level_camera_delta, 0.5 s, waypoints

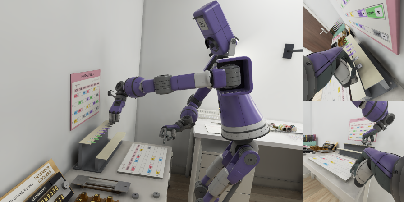R 111 481 1194, -31 72 -62, -86 -49 -14, 0, tips 21 44 80, 18 48 125, 6 43 74, -10 40 66. L -179 397 1173, 0 100 -5, 15 5 99, 1, tips 17 -33 106, 19 -55 107, 6 -43 71, -10 -40 63. Base. Camera 519, 2 21 98, 100 -8 0

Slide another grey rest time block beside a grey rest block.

R500499500t500500500i500500500m500500500r500500500 L571495491500538499499t500498500i500501500m500500498r500499499 B500500500
